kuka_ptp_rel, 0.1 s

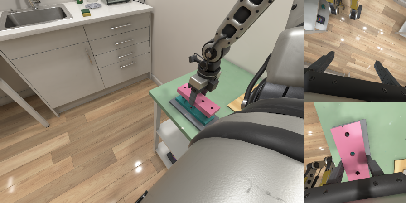R joints -23 138 -36 125 -58 19 10, 253 -437 86, 0 0 -100, -9 -100 0, 58. L joints 139 49 -109 112 126 -97 60, 352 197 363, 0 0 -100, 0 100 0, 110. Torso joints 419. Base. Head -42 49. Camera 98 -52 490, 49 -44 -75, -67 -74 0

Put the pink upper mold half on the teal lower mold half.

R: PTP_REL {A1 0.01, A2 0.05, A3 0.09, A4 -0.14, A5 0.39, A6 0.14, A7 0.45}
R: GRIP(47.7)
L: PTP_REL {A1 0.06, A2 -0.05, A3 0.05, A4 -0.09, A5 0.08, A6 -0.09, A7 -0.01}
